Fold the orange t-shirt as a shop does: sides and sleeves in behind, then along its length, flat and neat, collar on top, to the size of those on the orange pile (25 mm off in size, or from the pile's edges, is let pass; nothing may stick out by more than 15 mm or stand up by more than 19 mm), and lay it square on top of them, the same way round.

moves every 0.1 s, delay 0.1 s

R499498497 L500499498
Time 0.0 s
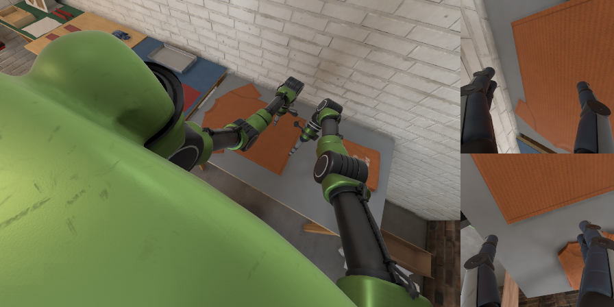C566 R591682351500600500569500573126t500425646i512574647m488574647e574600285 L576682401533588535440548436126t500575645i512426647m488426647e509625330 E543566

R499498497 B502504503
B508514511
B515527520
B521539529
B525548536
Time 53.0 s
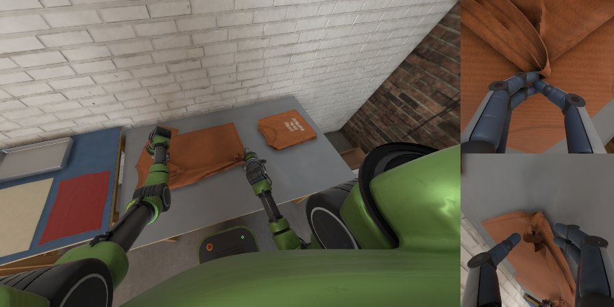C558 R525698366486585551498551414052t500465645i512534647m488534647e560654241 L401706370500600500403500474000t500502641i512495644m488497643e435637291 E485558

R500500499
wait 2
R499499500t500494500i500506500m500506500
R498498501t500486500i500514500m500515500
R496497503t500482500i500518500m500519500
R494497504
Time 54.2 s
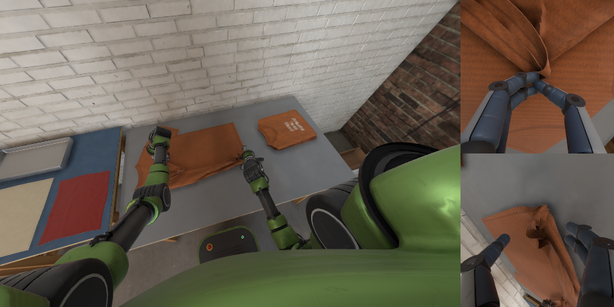C558 R521697369486585551500551414089t500446645i512552647m488553647e559655244 L401706370500600500403500474000t500502641i512495644m488497643e435637291 E485558

R491499509
R491500509
R492501510501499500500
R493501511
R495501511
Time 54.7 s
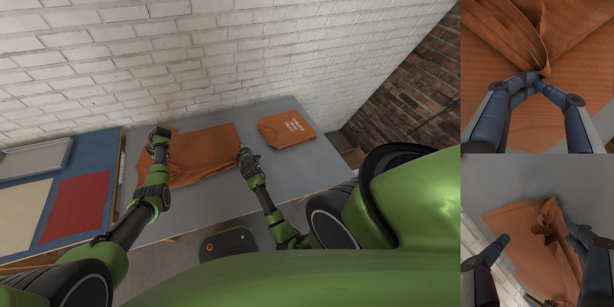C558 R518697373486585551501551414090t500446645i512553647m488553647e558656249 L401706370500600500403500474000t500502641i512495644m488497643e435637291 E485558

R496499512
R496499512
R497499512
R497498513
R497498513
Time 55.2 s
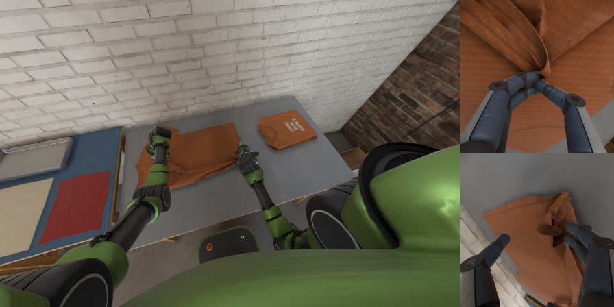C558 R516697377486585551501552415090t500446645i512553647m488553647e556656253 L401706370500600500403500474000t500502641i512495644m488497643e435637290 E485558

R497498513
R497497513
R497498513
R497499512
R497499513
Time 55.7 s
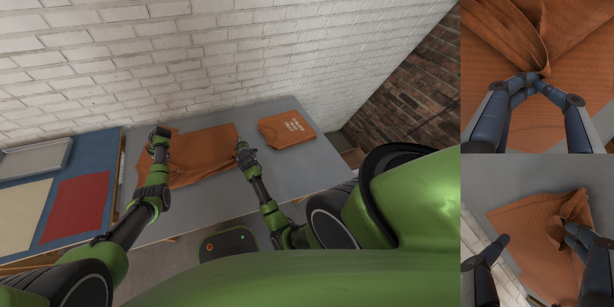C558 R515697383486585551501552414090t500446645i512553647m488553647e554657258 L401706370500600500403500474000t500502641i512495644m488497643e435637290 E485558

R498499512
R498499513
R499499513
R499499513
R499499512
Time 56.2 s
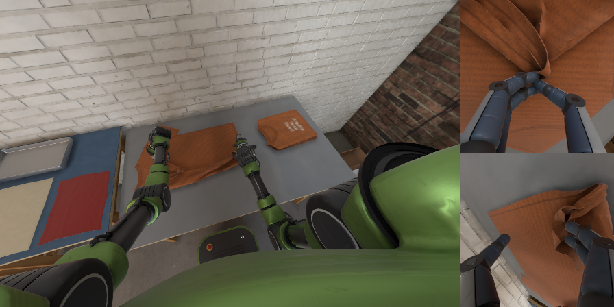C558 R514697388486585551501552415090t500446645i512553647m488553647e552657263 L401706370500600500403500474000t500502641i512495644m488497643e435637290 E485558

R499499511
R500500508
R500499506
hold
R500499501
